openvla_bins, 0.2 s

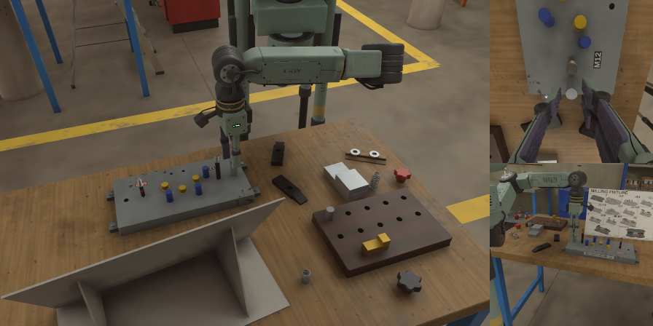R -29 -17 1010, 2 76 65, -32 -61 73, 30. Base. Camera 731, -2 -76 -65

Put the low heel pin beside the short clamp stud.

144 125 110 128 128 128 64 128 128 128
